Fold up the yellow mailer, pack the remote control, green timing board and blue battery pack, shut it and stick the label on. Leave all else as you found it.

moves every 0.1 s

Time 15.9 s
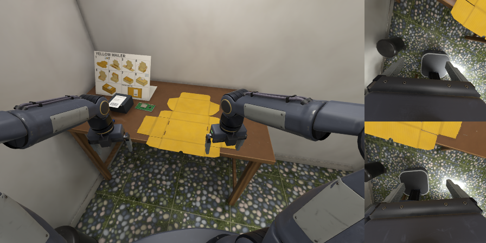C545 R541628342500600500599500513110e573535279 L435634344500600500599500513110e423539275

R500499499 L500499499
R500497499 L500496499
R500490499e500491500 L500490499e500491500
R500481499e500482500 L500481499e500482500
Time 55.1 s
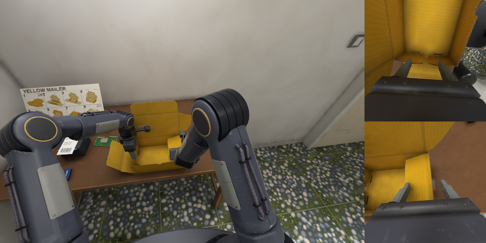C545 R500672372492574567599500513080e521555313 L441670370499600503514503401071e417568309

R508521501500500500460
R510512501
R509506501500500500460
R507502500500500500460
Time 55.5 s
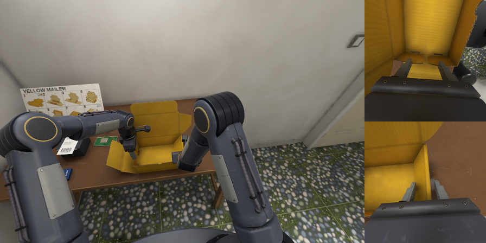C545 R502679373491574566599500513041e523560319 L442670370500600502514503401070e417568309

R505500500500500500460
hold
hold
hold
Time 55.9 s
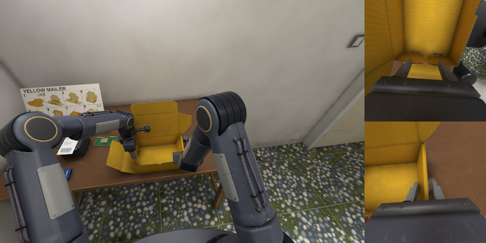C545 R503679373491574566599501513028e524560320 L442670370500600502514503401070e417568309

hold
hold
hold
hold
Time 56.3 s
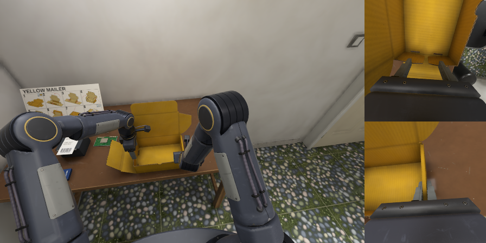C545 R503679373491574566599501513009e524560320 L441670370499600502514503401071e417568309

hold
hold
L503489499498495499460
L508470500498488498460
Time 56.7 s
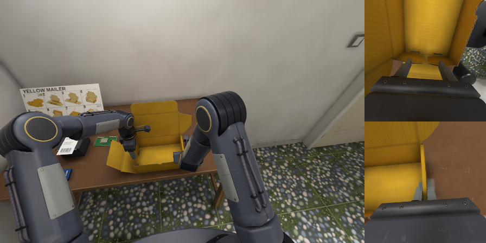C545 R503678372491574567599500513009e524560319 L442669369500600501516501401072e417567309

L521464505498473496460
L534474507496460495460e517495505
L542487510495452494460
L546492512495450493462
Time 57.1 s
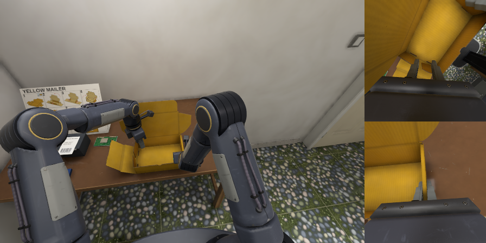C545 R503679372491574567599500513009e524560319 L454659372506600498562495421032e424564309

L545496511495451493500
L546497511495450494500
L545499510495451494500
L547500510496453494500
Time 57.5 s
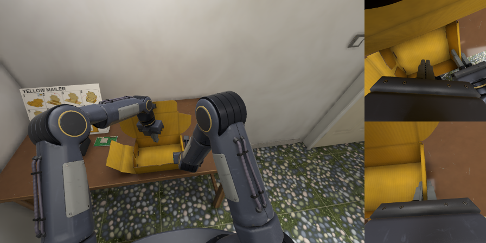C545 R503679372491574567599500513009e524560319 L472658377517599499597484480000e435565313

L549503510497467496500
L553505510499482498500
L555513509500493499500
L549519507
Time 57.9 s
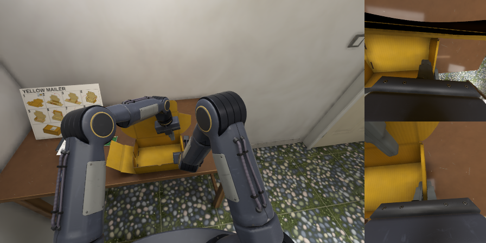C545 R503679372491574567599500513009e524560319 L490659381520598502597480512000e449569317

L531521504
L512518501
L500513500
L498510499
